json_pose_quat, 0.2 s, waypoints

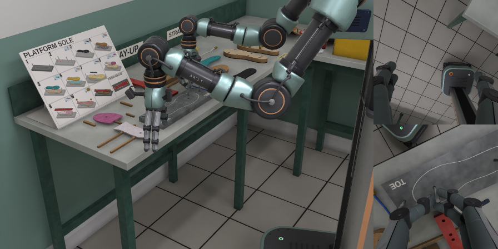R 564 -234 879, 1 11 -99, 71 70 9, 0, tips 0 -7 146, 12 9 147, -12 2 144. L 528 334 971, 0 0 -100, 0 -100 0, 126, tips 0 75 145, 12 -74 147, -12 -74 147. Base. Camera 211 1396 1584, 19 -86 -47, -98 -21 -2
{"right": {"position": [0.564, -0.234, 0.879], "rotation": [0.016, -0.381, -0.923, -0.055], "gripper": 0.000, "thumb": [0.000, -0.007, 0.146], "index": [0.012, 0.009, 0.147], "middle": [-0.012, 0.002, 0.144]}, "left": {"position": [0.528, 0.334, 0.971], "rotation": [0.000, 1.000, 0.000, -0.001], "gripper": 0.126, "thumb": [0.000, 0.075, 0.145], "index": [0.012, -0.074, 0.147], "middle": [-0.012, -0.074, 0.147]}, "base": [0.000, 0.000, 0.000]}

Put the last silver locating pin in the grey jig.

{"right": {"position": [0.564, -0.234, 0.878], "rotation": [0.014, -0.381, -0.923, -0.056], "thumb": [0.000, 0.004, 0.141], "index": [0.012, -0.007, 0.140], "middle": [-0.012, -0.001, 0.143]}, "left": {"position": [0.528, 0.334, 0.972], "rotation": [0.000, 1.000, 0.000, 0.000]}}
